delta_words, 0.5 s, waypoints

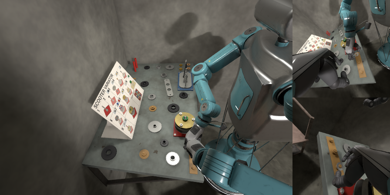R 151 746 395, 0 100 0, -84 0 -54, 22, tips 17 21 107, 17 72 108, 6 43 74. L 117 594 257, 0 100 0, 27 0 -96, 14, tips 17 -27 106, 17 -68 108, 6 -44 74. Base. Camera 757, -8 69 72, 99 12 0

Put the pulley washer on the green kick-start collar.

R right 0 cw 1 close 8t500505500i500495500m500500499 L right 0 open 1t499500500i500500500m500500500 B500500500
